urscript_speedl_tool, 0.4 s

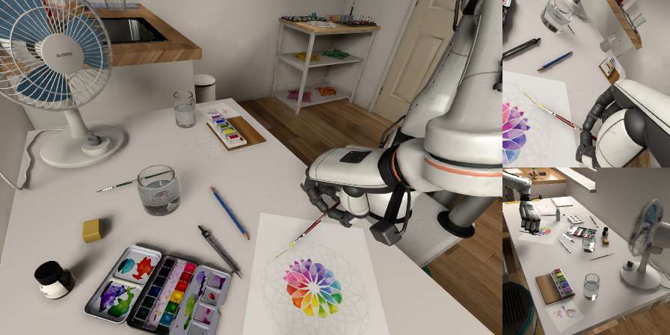R 188 388 340, 18 97 15, -64 0 77, 0, tips 24 56 155, 27 77 156, 9 64 89, -15 61 80, -31 58 73. Base. Camera 436, 4 63 77, 100 -7 0

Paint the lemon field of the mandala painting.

speedl(in_tool([0.059, 0.004, -0.001, 0.00, 0.00, 0.00]), a=5)
rq_move(255)
set_thumb([0.000, 0.000, 0.000])
set_index([0.000, 0.000, 0.000])
set_middle([0.000, 0.000, 0.000])
set_ring([0.000, 0.000, 0.000])
set_little([0.000, 0.000, 0.000])
set_base([0.000, 0.000, 0.000])
